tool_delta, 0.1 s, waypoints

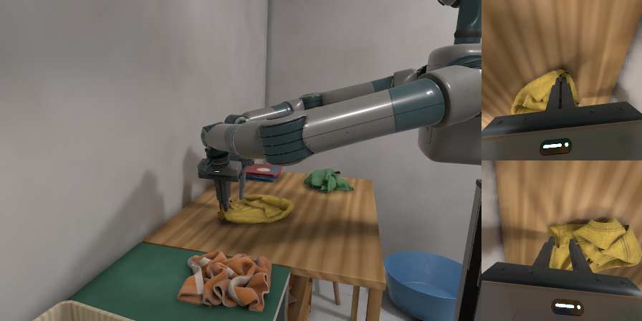R -16 445 1258, -1 100 -7, 97 0 -25, 38. L -47 432 1112, 9 95 29, -96 0 29, 3. Base. Camera 1254, 0 24 97, 100 -1 0

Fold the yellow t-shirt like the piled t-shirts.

R484494511500500501500 L501500500500494500497 B500500500
